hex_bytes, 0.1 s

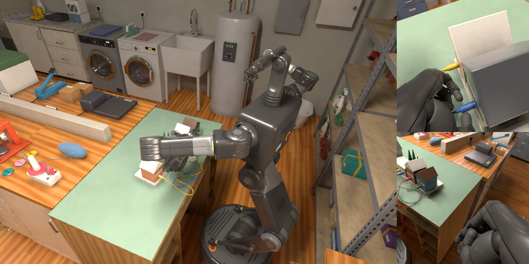R 350 733 1420, -6 91 -41, -99 0 15, 0, tips 21 44 80, 18 48 125, 6 44 74, -10 40 66, -23 39 60. L -128 959 882, -30 88 37, 47 -20 86, 11, tips 18 -28 107, 18 -64 108, 7 -44 67, -10 -42 58, -22 -40 53. Base. Camera 1865, 1 63 78, 100 -2 0

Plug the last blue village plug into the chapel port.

800800800800800800FFF8008008008008008008008008008008008008008008007F680278D800800800E998008008008008008007F37FA81480181482F80F7FE82D800800800
